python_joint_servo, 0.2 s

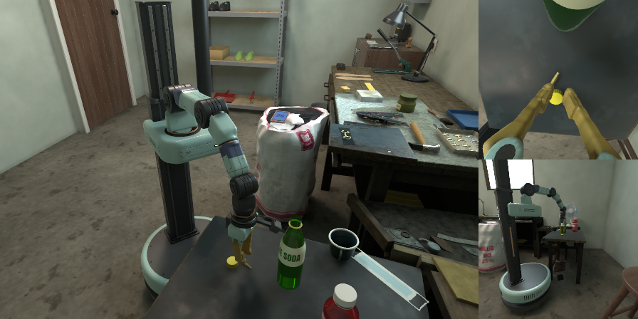R joints -1 77 62 0 41 -30, 436 6 554, 0 0 -100, 51 -86 0, 18. Torso joints 527. Camera 918 -297 1167, -75 45 -49, 51 86 0
arm.servo_j([-0.014, 1.336, 1.083, 0.001, 0.722, -0.523])
arm.gripper.move(0.018)
torso.move(0.527)

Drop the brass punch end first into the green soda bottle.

arm.servo_j([-0.015, 1.339, 1.069, 0.001, 0.732, -0.635])
